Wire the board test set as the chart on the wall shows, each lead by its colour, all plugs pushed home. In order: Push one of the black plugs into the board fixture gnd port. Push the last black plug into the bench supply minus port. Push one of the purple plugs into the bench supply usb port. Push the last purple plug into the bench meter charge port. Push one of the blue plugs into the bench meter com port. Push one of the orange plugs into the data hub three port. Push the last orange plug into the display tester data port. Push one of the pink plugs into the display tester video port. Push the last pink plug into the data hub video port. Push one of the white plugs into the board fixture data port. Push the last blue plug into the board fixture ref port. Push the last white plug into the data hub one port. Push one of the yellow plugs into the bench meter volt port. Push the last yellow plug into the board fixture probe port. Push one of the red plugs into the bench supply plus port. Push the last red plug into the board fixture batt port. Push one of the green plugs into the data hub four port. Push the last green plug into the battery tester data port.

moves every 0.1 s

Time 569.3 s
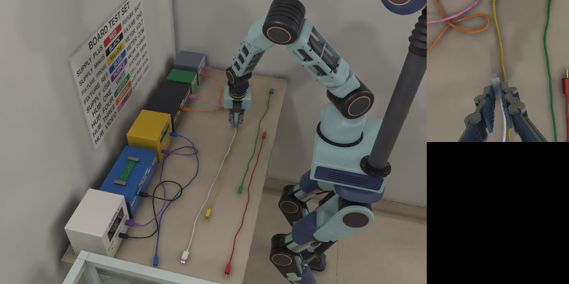C543 R523757550502597523600500494012e544619487

R496472501
R497482501
hold
hold
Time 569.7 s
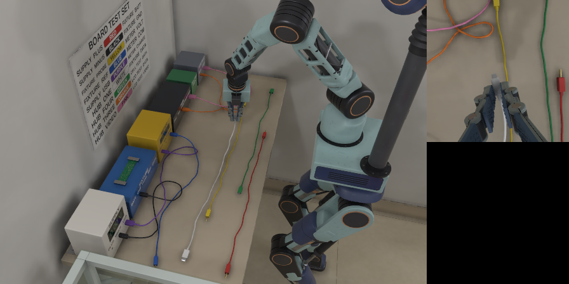C543 R522750551502597524600499494012e549616483

hold
R489498496500496500500
R476497492500491500500
R465496488500487500500
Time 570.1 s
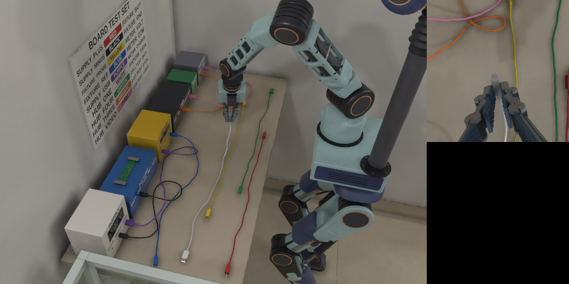C543 R515749549500597524600499503012e548617482

R458495487501483501500
R454494485501479501500
R455495484500477500500
R457495481500476500500
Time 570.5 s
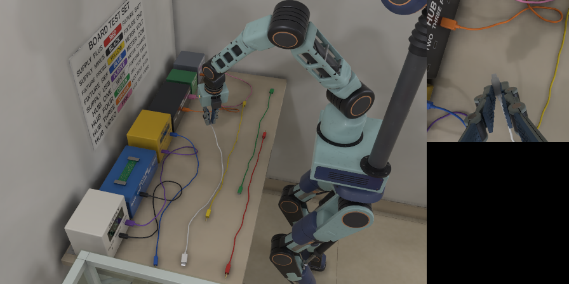C543 R495747542493597523594498534012e546618480

R460495478500476501500e498501501
R464496473500475501500
R469497468500475501500
R473497465500475501500
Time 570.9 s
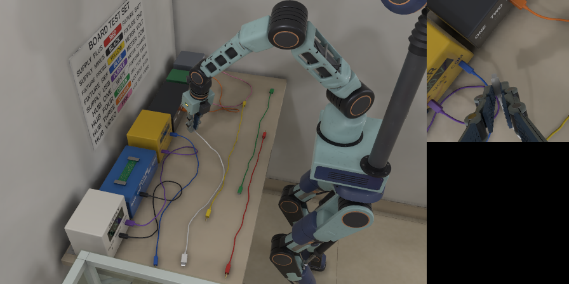C543 R482745531485597520578499563012e546618480

R477497461500476501500
R478498458499476501500
R480499457499476500500
R480499455499477501500
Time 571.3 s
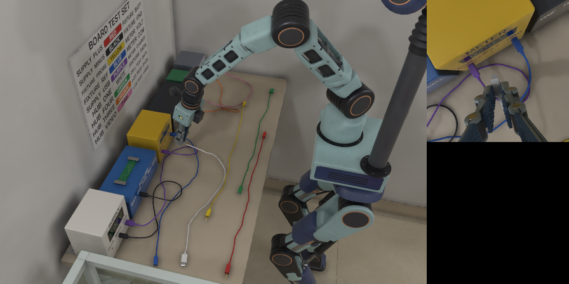C543 R473745514479597513550499587012e548617480

R479500453500479501500
R478506455500483501500
R479514460499488500500
R483522477499494500500
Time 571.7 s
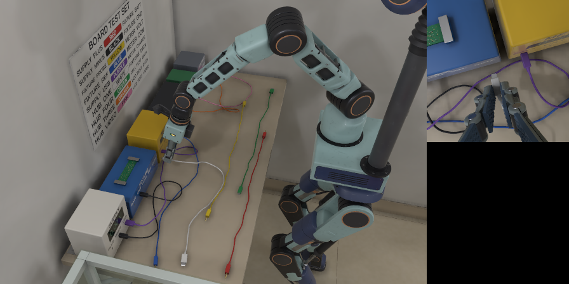C543 R462748493476597506525500597012e545621477

R487525493
R489518502
R489508504e491510499
R493502502e496506498
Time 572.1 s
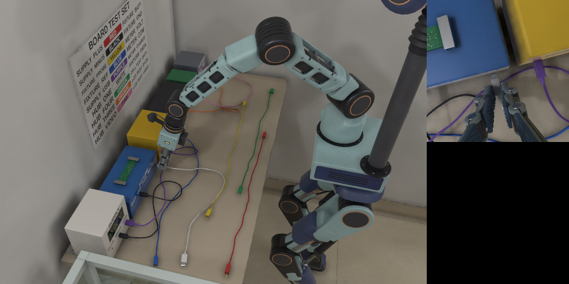C543 R458755493476597506525501597012e539627476

hold
hold
hold
R500500501
R498500502
